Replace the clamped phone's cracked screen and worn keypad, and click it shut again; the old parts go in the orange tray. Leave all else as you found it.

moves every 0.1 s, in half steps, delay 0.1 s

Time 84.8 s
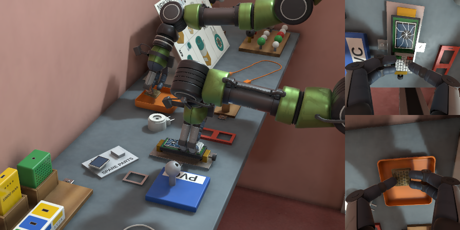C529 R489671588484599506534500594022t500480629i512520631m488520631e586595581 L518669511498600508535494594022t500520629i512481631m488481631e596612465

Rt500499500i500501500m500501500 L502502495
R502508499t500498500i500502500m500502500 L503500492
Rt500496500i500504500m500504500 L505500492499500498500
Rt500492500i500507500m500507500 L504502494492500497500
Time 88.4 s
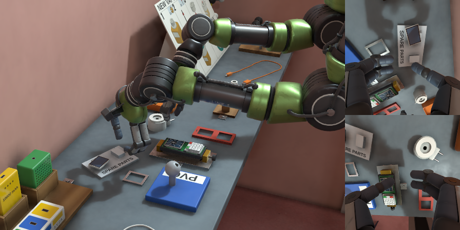C529 R503660529484599498534508594030t500476629i512523631m488523631e604606563 L473663501485599505431486571033t500526630i512475631m488475631e581610468

R521518417504500473500 L421526485495440472500
R515512449502500482500 L456518491495462482500
R511506474501500491500
hold
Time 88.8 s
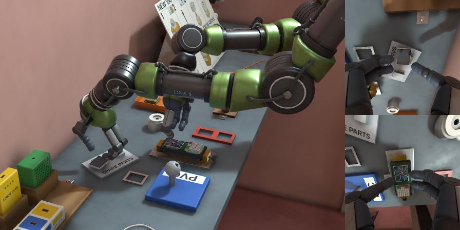C529 R506664516499600500534500594030t500476629i512523631m488523631e596602556 L460668498500600501411500546033t500526630i512475631m488475631e562604472

hold
hold
R501498502
hold
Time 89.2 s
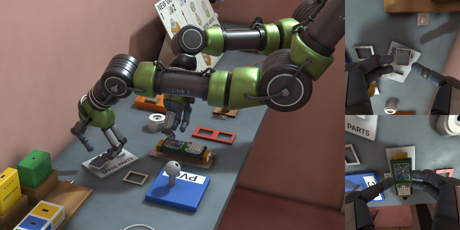C529 R506664516500600500534500594030t500476629i512523631m488523631e596601556 L460668498500600500410500544033t500526630i512475631m488475631e560603473

hold
R501498504 L503498501
R501498504
hold
hold
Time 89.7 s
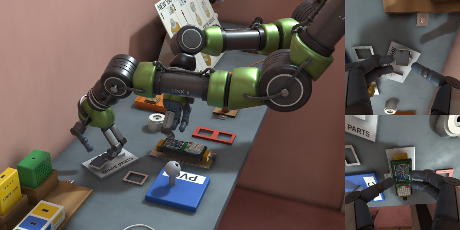C529 R506664516500600500534500594030t500476629i512523631m488523631e595601556 L460668498500600500410500544033t500526630i512475631m488475631e560603473

hold
R502516499 L503514501
R502532499 L503530501501502502500
R504540499 L503538501
R503534501 L503534501
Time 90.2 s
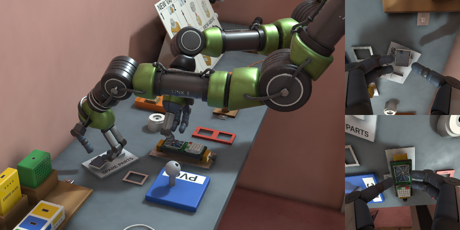C529 R506666516500600500534500594030t500476629i512523631m488523631e595601556 L460669498500600500410500544033t500526630i512475631m488475631e560603473

L503520501
R503510501 L503508501500500500500
hold
Rt500504500i500496500m500496500 Lt500495500i500504500m500504500
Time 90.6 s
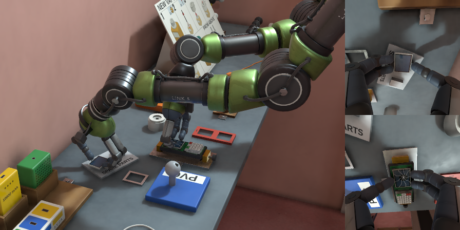C529 R506670516500600500534500594030t500476629i512523631m488523631e594601555 L460674498500600500411500545033t500526630i512475631m488475631e560603473

Rt500510500i500495500m500495500 Lt500488500i500512500m500512500
Rt500507500i500495500m500495500 Lt500497499i500502499m500502499
Rt500505500i500499500m500499500 Lt500498498i500502499m500502499
Rt500502499i500498499m500498499 Lt500499497
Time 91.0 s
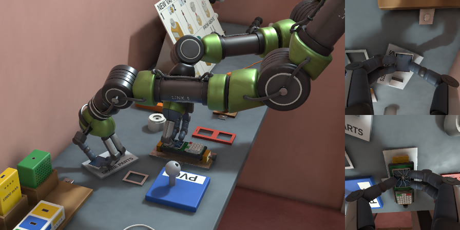C529 R506670516500600500534500594023t500481630i512521631m488521631e594601555 L460674498500600500411500545023t500520630i512480632m488480632e560602473

Rt500505497i500495498m500495498 Lt500494498i500505499m500505499
Rt500507495i500493496m500493496 Li500506499m500506499
Ri500492496 Lt500493498i500506498m500506498
Rt500508495m500492496
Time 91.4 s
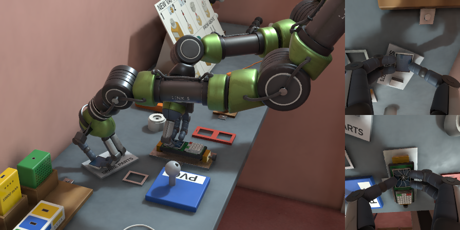C529 R506670516500600500534500594023t500481629i512521631m488521631e594601555 L460674498500600500411500545023t500520629i512480631m488480631e559603473

R503496501m500493497 L503496501t500492496i500507497m500507497
R503490501t500509496i500493497 L503492501t500491496
R503484501 L503484501
R503476501 L503478501
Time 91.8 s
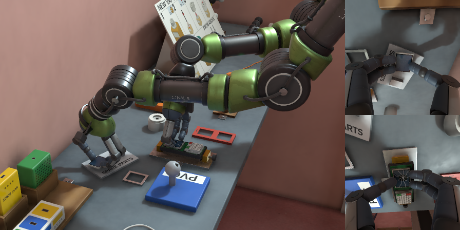C529 R506670516500600500534500594023t500480629i512521631m488521631e594601555 L460674498500600500411500545023t500520629i512480631m488480631e560603473

R503472501 L503472501
R503470501 L503470501
R503478501 L503476501
R503486501
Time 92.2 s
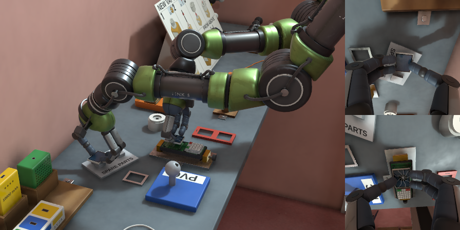C529 R506666516500600500534500594023t500480629i512521631m488521631e595601556 L460670498500600500411500545023t500520629i512480631m488480631e560603473

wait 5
R504498500 L504496500
hold
hold
hold
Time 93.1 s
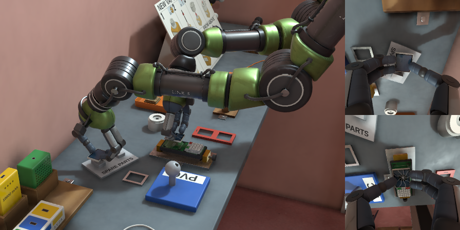C529 R506665516500600500534500594023t500480629i512521631m488521631e595601556 L460669498500600500411500545023t500520629i512480631m488480631e561603472

R501488523497500508500 L517488506503514507500
R501480551496500517500 L533478513504530516500
R498474589495500530500 L557472521504550526500
R499474618496500538500 L575468527503566535500
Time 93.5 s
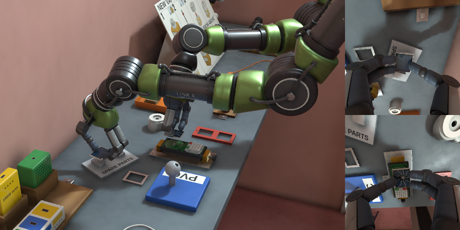C529 R505663520495600499534503594023t500480629i512521631m488521631e597602557 L462667499496600502415495553023t500520629i512480631m488480631e563604472

R497478636496500545500 L592472533501576542500
R496484645498500544500 L597476535500582543500
R493490647503500535500 L603484537497586536500
R491496647508502521500 L601490540492590523500
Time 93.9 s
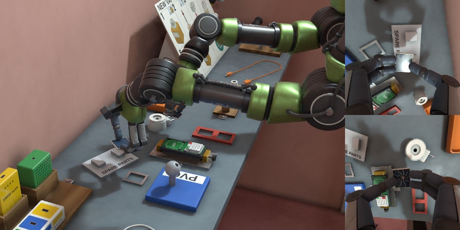C529 R504660541473596496532513594023t500480629i512521631m488521631e610608565 L476663504476597508445480581023t500520629i512480631m488480631e581610468

R486502645512502504500 L601496540484592504500
R486506645513502489500 L598502541479590489500
R484512641511502479500 L595506540476588477500
R486518636510502475500 L590510538476584473500
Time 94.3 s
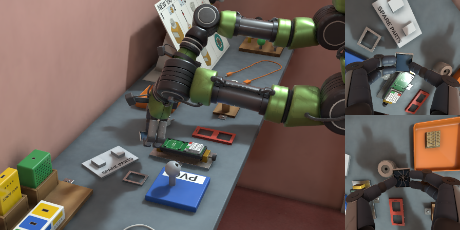C529 R502660564470595502533509594023t500480629i512521631m488521631e611608570 L492662510478597511491486599023t500520629i512480631m488480631e590612466

R489518616506502476500 L579514532481574473500
R494518588505500481500 L565518524485560478500
R498512555 L543524516490540485500
L524528508
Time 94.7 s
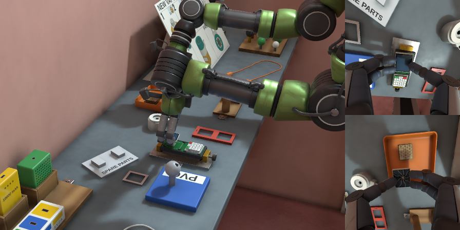C529 R500664582482598505534502594023t500480629i512521631m488521631e601604576 L504665516494600507528495596023t500520629i512480631m488480631e586611469

L511522502
hold
hold
L502502499499500498500
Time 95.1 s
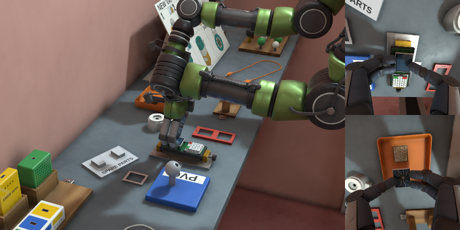C529 R500664584484598506534500594023t500480629i512521631m488521631e599603577 L506668516497600505534496594023t500520629i512480631m488480631e584611469

hold
L502500499
hold
hold
hold
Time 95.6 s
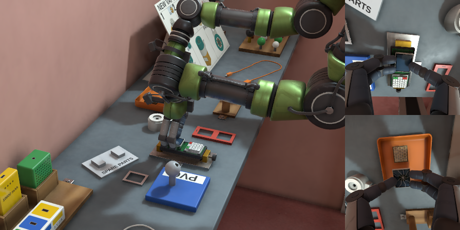C529 R500664584484598506534500594023t500480629i512521631m488521631e599603577 L506669516498600505534496594023t500520629i512480631m488480631e584611470

L501498497
hold
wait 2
R504514499 L500504500
R504530499 L500506500503502501500
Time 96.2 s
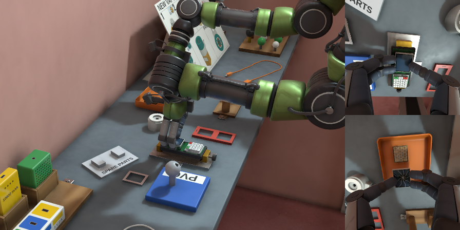C529 R500664584484598506534500594023t500480629i512521631m488521631e599603577 L506669516498600505534496594023t500520629i512480631m488480631e584611470

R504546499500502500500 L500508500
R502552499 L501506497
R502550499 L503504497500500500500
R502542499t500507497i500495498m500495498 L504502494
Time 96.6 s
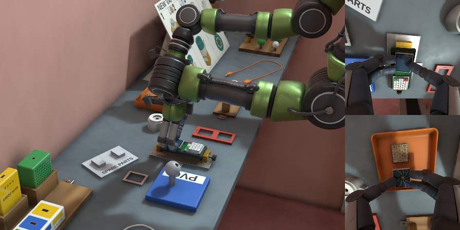C529 R500671583484599506534500594023t500480629i512521631m488521631e599603577 L505670516497600506535495594023t500520629i512480631m488480631e583611470

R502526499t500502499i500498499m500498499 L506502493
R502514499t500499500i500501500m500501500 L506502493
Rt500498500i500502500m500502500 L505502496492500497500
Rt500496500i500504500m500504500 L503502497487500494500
